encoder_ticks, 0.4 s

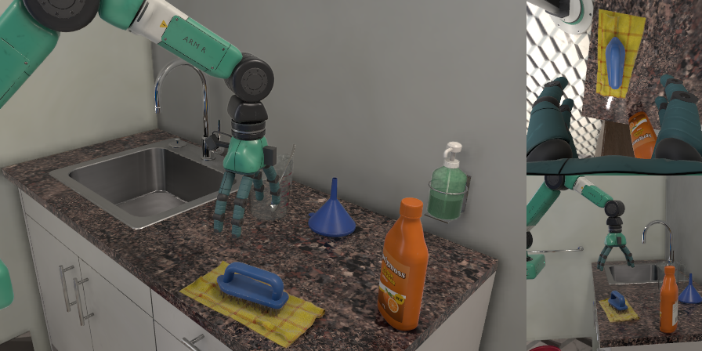R joints 25 38 86 0 56 -43, 549 -224 210, 0 0 -100, 95 32 0, 126, tips 19 -74 146, 18 74 147, -18 74 146, -18 -74 146. Torso joints 932. Camera 8 -855 636, 62 68 -39, 74 -67 1
2328,2475,3028,2048,2689,1554,126,19,-74,146,18,74,147,-18,74,146,-18,-74,146,932

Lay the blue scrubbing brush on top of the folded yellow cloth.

done
